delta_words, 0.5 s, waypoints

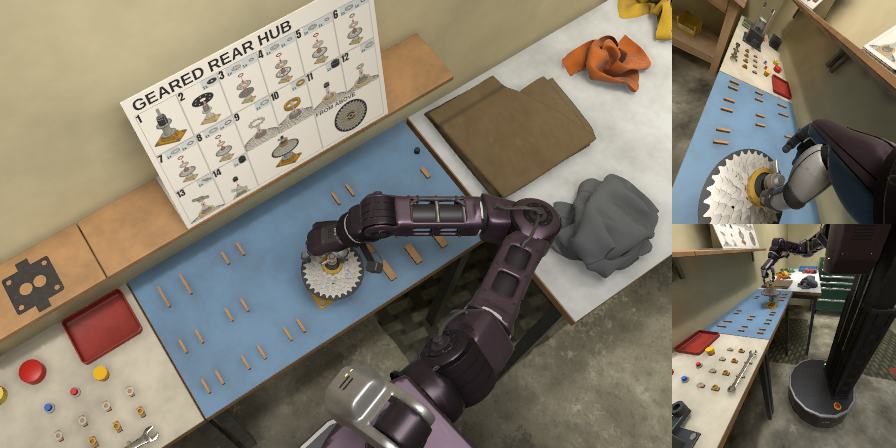R -29 1294 490, 0 100 0, -100 0 0, 35, tips 13 7 104, 13 72 105, 5 36 62, -9 34 55, -18 33 50. Base. Camera 2256, -1 92 40, 100 1 0

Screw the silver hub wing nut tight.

R left 39 near 6 cw 3 close 1t500500500i500500500m500500500r500500500l500500501
